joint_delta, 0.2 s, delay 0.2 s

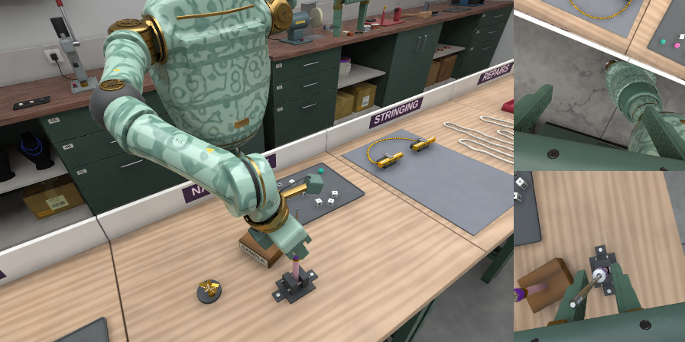R joints 86 32 -92 51 -91 81 -91, 620 -223 139, 6 42 -91, 99 -15 0, 29. L joints 22 133 0 130 162 -93 56, 283 350 395, 0 0 -100, 0 -100 0, 110. Torso joints 371. Base. Camera 858 -472 564, -65 48 -59, 63 78 -7

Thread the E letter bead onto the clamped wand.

R551508494534488537544500 L500499499499499500499500 B500500500
